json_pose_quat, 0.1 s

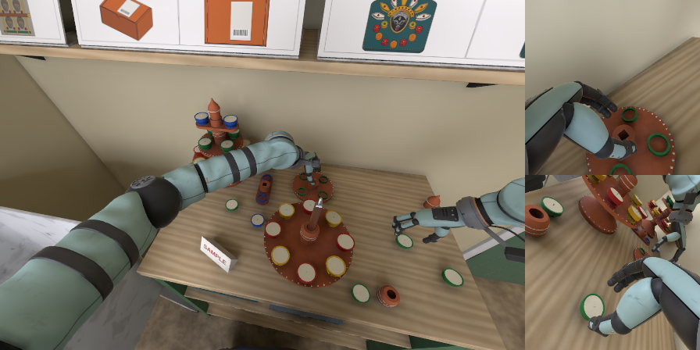R 438 -347 816, 0 0 -100, 34 94 0, 49, tips 13 9 104, 18 70 105, 3 71 105. L 624 -131 819, -15 -42 -89, -94 34 0, 47, tips 13 -10 104, 17 -69 105, 3 -69 105. Base. Camera 193 3 1289, 67 5 -74, 6 -100 -1
{"right": {"position": [0.438, -0.347, 0.816], "rotation": [0.001, -0.173, -0.985, 0.000], "gripper": 0.049, "thumb": [0.013, 0.009, 0.104], "index": [0.018, 0.070, 0.105], "middle": [0.003, 0.071, 0.105]}, "left": {"position": [0.624, -0.131, 0.819], "rotation": [0.190, 0.558, -0.797, 0.133], "gripper": 0.047, "thumb": [0.013, -0.010, 0.104], "index": [0.017, -0.069, 0.105], "middle": [0.003, -0.069, 0.105]}, "base": [0.000, 0.000, 0.000]}

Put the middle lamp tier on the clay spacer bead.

{"right": {"position": [0.437, -0.347, 0.816], "thumb": [0.013, 0.008, 0.104]}, "left": {"position": [0.624, -0.132, 0.814], "thumb": [0.013, -0.011, 0.104]}}
